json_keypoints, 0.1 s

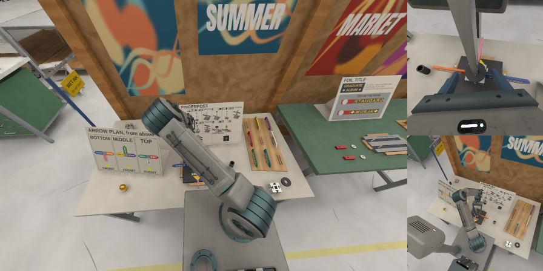R 379 172 122, -69 -21 -70, -28 96 -1, 78. Base. Camera -3 147 833, 60 -3 -80, -6 -100 0
{"arm": {"points": [462.0, 196.9, 205.9, 393.2, 125.1, 122.8, 365.7, 219.1, 122.1]}, "base": [0.0, 0.0, 0.000]}

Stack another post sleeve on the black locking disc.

{"arm": {"points": [496.5, 182.7, 228.7, 425.8, 113.1, 145.7, 400.7, 206.2, 145.0]}, "base": [0.1, 0.0, 0.000]}
